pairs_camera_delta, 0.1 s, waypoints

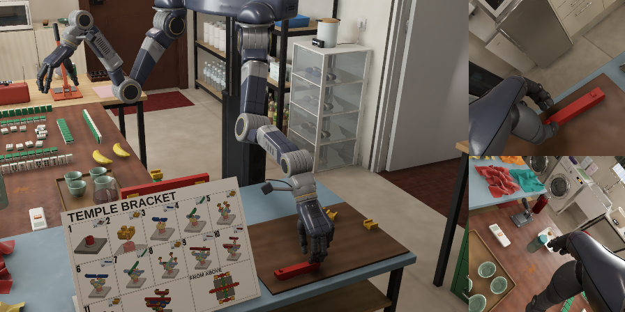R -594 -239 1723, -1 91 42, -68 30 -67, 96, tips 15 -12 123, 21 106 124, 4 106 125, -13 107 122, -28 104 102. L 193 253 1299, -1 91 42, -42 -39 82, 27, tips 15 -26 124, 23 -68 125, 6 -68 125, -10 -40 66, -21 -39 59. Base. Camera 837, 1 -91 -42

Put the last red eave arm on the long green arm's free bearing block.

R: position x=+0 y=+0 z=+0 rotation rx=-0.1 ry=+0.0 rz=+0.0 | L: position x=-1 y=+6 z=+3 grip=-1 thumb thumb_x=+0 thumb_y=+0 thumb_z=+0 index index_x=+0 index_y=+1 index_z=+0 middle middle_x=+0 middle_y=+1 middle_z=+0 ring ring_x=+0 ring_y=-1 ring_z=-1 little little_x=+0 little_y=+0 little_z=+0 | base forward=+0 left=+0 turn_left=+0.0
